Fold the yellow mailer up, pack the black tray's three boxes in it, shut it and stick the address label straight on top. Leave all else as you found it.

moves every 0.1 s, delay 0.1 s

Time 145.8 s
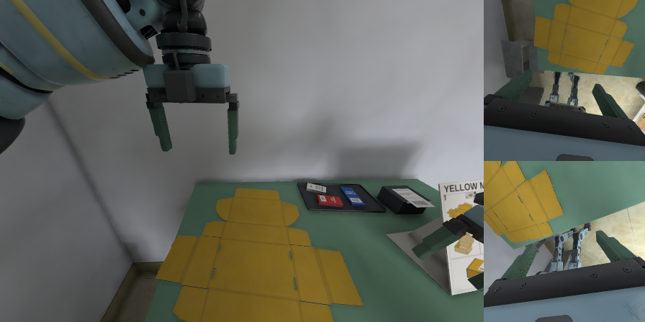C528 R591585294458591500588541475110e641560226 L480530313501600500599499489110e415511290

R442500516499495499500e487498543
R444498512499495497500e484493543
R446498508499495496500e483488540
R450497505499495495500e481483539
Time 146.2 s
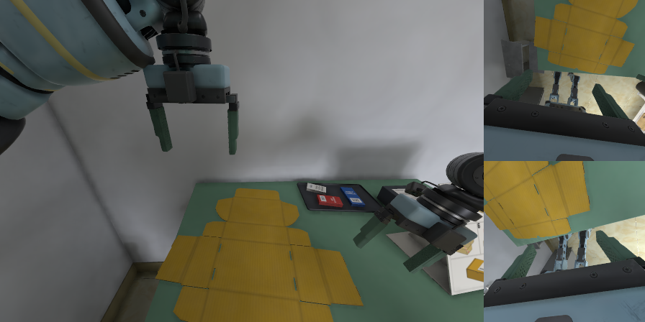C528 R567585300462592495591537481110e634557245 L480530313501600500599499489110e415511290

R455498502500496493500e480480535
R460498500501496492500e478476532
R465498497501497491500e478475528
R470501496501498490500e479476524
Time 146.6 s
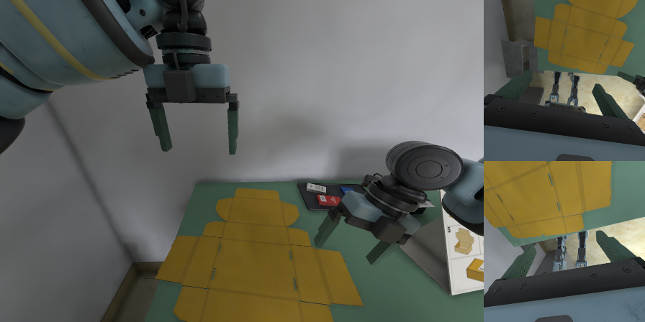C528 R549584299474596493596525487110e625547259 L480530313501600500599499489110e415511290

R475501496502498490500e479473520
R481501496502499491500e479473516
R485501496503499491500e481477513
R489501497503500492500e483478510
